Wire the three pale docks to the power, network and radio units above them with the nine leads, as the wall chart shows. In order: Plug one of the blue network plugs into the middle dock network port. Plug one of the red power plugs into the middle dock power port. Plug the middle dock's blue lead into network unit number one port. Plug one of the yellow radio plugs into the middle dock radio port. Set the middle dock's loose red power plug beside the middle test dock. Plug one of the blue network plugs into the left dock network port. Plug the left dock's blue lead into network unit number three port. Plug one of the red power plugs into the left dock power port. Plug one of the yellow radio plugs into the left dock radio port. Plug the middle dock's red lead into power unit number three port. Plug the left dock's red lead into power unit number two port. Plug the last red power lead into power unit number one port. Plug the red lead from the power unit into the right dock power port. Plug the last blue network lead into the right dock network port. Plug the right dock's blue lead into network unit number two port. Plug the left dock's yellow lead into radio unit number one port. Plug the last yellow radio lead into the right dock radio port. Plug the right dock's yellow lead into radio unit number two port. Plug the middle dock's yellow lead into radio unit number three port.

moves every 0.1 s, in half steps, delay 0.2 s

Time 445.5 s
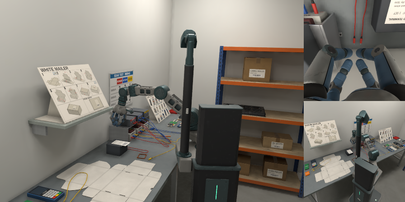C511 R431636717476597509411482459018t500481658i518500657m500518658r481500658e515567686

R492572506504498509500
R497554502502498506500
R500530503
hold
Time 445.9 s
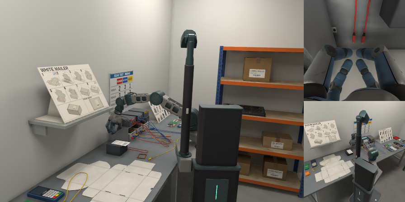C511 R423653719470595512412477457018t500481658i518500657m500518658r481500658e509576688

R503500500501500502500
hold
hold
hold
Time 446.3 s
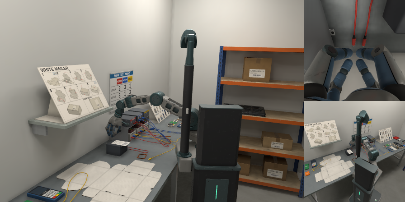C511 R423656719468594512413476457018t500481658i518500657m500518658r481500658e510577688

R500500500
R502510499498502494500
R508530497493504483500
R511546495489508474500
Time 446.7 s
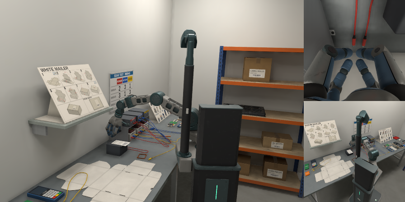C511 R423657720468594512413476457018t500481658i518500657m500518658r481500658e510577688

R513552494488508469500
R513546494490506475500
R509538496494504485500
R507530500497504492500
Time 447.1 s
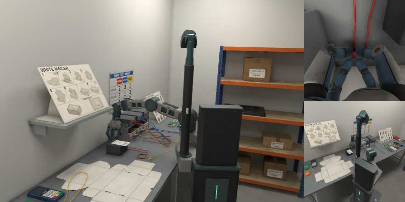C511 R426666718487599506408490463018t500481658i518500657m500518658r481500658e501588687

R502526499
R500518497
R500508500
hold
